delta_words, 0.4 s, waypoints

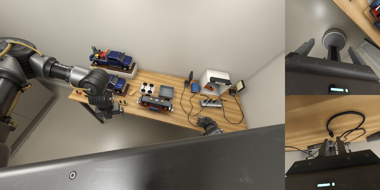R 448 778 290, 16 67 73, -98 -1 22, 26. L -171 585 225, 0 100 0, 99 0 14, 110. Base. Camera 811, 0 85 53, 100 0 0

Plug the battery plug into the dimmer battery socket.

R right 1 down 19 away 4 tipright 1 L right 0 B500500500
